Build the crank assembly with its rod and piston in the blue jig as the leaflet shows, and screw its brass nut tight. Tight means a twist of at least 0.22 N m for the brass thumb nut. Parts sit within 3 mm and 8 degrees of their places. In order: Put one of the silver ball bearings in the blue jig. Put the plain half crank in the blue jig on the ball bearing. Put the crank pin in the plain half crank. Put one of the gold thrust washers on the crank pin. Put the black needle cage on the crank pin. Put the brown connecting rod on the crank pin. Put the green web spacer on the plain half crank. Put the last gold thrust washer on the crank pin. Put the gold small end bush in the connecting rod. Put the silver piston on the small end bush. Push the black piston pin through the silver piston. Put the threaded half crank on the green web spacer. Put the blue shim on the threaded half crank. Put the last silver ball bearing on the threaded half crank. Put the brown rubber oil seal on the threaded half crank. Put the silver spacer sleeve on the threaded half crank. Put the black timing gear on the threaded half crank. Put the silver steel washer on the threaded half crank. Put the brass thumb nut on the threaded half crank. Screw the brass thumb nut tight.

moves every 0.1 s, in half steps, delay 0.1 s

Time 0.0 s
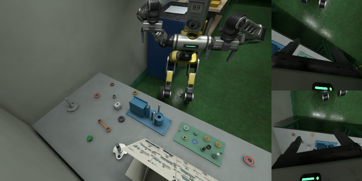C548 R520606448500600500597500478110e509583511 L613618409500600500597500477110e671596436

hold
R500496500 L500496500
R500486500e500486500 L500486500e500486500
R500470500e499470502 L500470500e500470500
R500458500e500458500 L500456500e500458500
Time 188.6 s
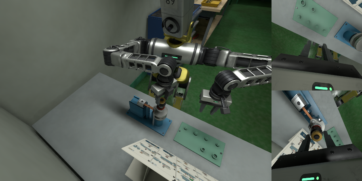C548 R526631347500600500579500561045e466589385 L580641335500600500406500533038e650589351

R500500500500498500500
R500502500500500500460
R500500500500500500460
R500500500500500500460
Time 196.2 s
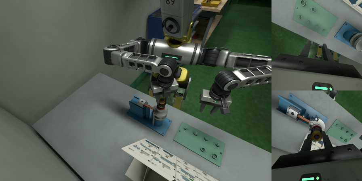C548 R526632347500600500599500517034e466587386 L580641335500600500406500533038e650589351

R500500500500524500490
R500500500500568500490e500482507
R500500500500600500500
R500500500500608500500
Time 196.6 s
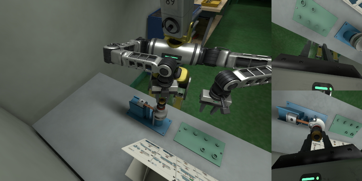C548 R526632347500600500599500485034e466586386 L580641335500600500406500533038e650589351

R500500500500610500500
R500500500500610500500
R500500500500610500500e507474508
R500500500502610501500
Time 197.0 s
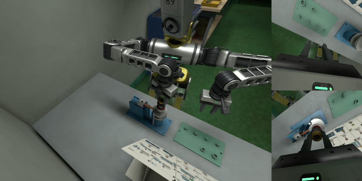C548 R526632347500600500557500418034e466582388 L580641335500600500406500533038e650589351

R500500500502610501500
R499500502500610500500
R499500502500610500500e509470512
R500500500502610501500
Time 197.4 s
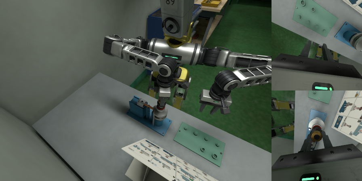C548 R526632347500600499480499402034e468577390 L580641335500600500406500533038e650589351

R500500500502610501500
R501500503502610501500
R499500502500610500500
R499500502501610498500e517468514
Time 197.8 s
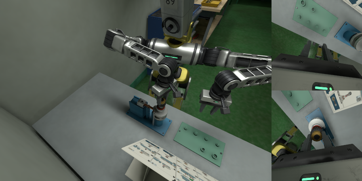C548 R526632347500600500415500447034e470571392 L580641335500600500406500533038e650589351

R500500500503610499500
R502500501502610501500
R502500501500612500500
R499500502500612500500
